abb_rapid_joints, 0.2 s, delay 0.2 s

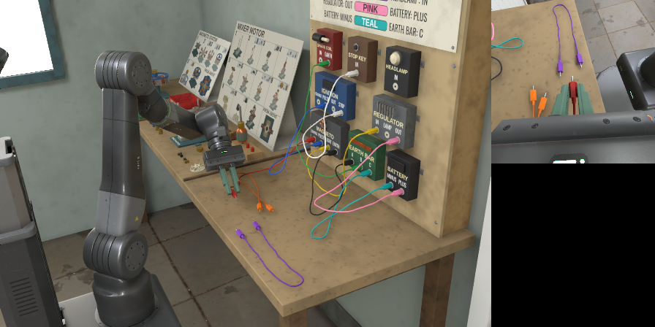R joints -40 25 98 -29 92 145, 409 77 881, -7 -70 -71, -99 10 0, 13. Torso joints 261. Base. Camera -46 -1096 1541, 36 83 -42, 91 -42 -6
MoveAbsJ [-40.1,25.1,97.9,-29.3,92.2,144.5], vmax, fine, tool0;
g_MoveTo 13.4;
Set_torso [261.1];
Set_base [0.0,0.0,0.0];

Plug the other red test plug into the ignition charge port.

MoveAbsJ [-42.8,22.8,87.6,-40.5,91.0,120.9], vmax, fine, tool0;
g_MoveTo 0.3;
Set_base [-0.1,0.0,0.0];
